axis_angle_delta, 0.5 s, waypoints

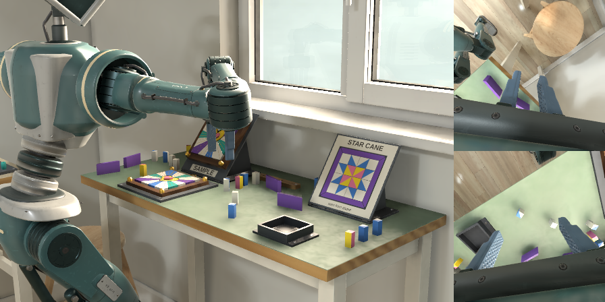R 291 -299 171, -1 0 -100, 27 96 -1, 90. L 290 398 155, 0 -1 -100, 80 60 -1, 28. Base. Camera -763 -1481 572, 65 72 -25, 74 -68 -2

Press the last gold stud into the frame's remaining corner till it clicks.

done
